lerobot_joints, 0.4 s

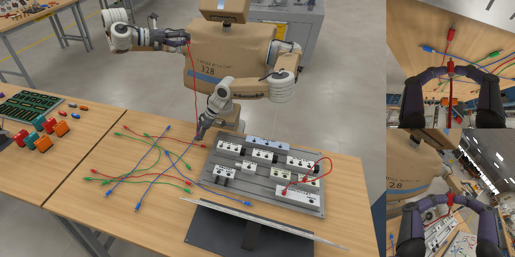R joints 109 28 -60 73 -70 76 112, 310 -66 528, -56 81 -19, 56 54 63, 7, tips 0 -12 130, 0 11 129. L joints 96 4 -103 106 -54 -10 27, 337 -44 77, 12 -41 -91, 95 30 -2, 10, tips 0 14 131, 0 -12 131. Torso joints 474. Base. Camera 1088 250 871, -68 -28 -68, -35 94 -4
{"right_j1.pos": 108.8, "right_j2.pos": 28.3, "right_j3.pos": -60.0, "right_j4.pos": 73.2, "right_j5.pos": -70.0, "right_j6.pos": 75.7, "right_j7.pos": 112.1, "right_grip.pos": 5, "right_thumb_x.pos": 0.0, "right_thumb_y.pos": -12.1, "right_thumb_z.pos": 129.6, "right_index_x.pos": 0.0, "right_index_y.pos": 11.4, "right_index_z.pos": 129.3, "left_j1.pos": 96.3, "left_j2.pos": 4.2, "left_j3.pos": -103.5, "left_j4.pos": 105.6, "left_j5.pos": -53.6, "left_j6.pos": -10.3, "left_j7.pos": 27.0, "left_grip.pos": 8, "left_thumb_x.pos": 0.0, "left_thumb_y.pos": 14.2, "left_thumb_z.pos": 131.1, "left_index_x.pos": 0.0, "left_index_y.pos": -12.4, "left_index_z.pos": 131.4, "t1.pos": 473.7, "forward.pos": 0.0, "left.pos": 0.0, "turn_left.pos": 0.0}

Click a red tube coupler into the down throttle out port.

{"right_j1.pos": 108.8, "right_j2.pos": 28.3, "right_j3.pos": -60.0, "right_j4.pos": 73.2, "right_j5.pos": -70.0, "right_j6.pos": 75.7, "right_j7.pos": 112.1, "right_grip.pos": 0, "right_thumb_x.pos": 0.0, "right_thumb_y.pos": 0.4, "right_thumb_z.pos": 122.9, "right_index_x.pos": 0.0, "right_index_y.pos": -12.8, "right_index_z.pos": 107.4, "left_j1.pos": 96.3, "left_j2.pos": 4.2, "left_j3.pos": -103.5, "left_j4.pos": 105.6, "left_j5.pos": -53.6, "left_j6.pos": -10.3, "left_j7.pos": 27.0, "left_grip.pos": 0, "left_thumb_x.pos": 0.0, "left_thumb_y.pos": -1.1, "left_thumb_z.pos": 118.8, "left_index_x.pos": 0.0, "left_index_y.pos": 12.0, "left_index_z.pos": 112.9, "t1.pos": 473.7, "forward.pos": 0.0, "left.pos": 0.1, "turn_left.pos": 0.0}
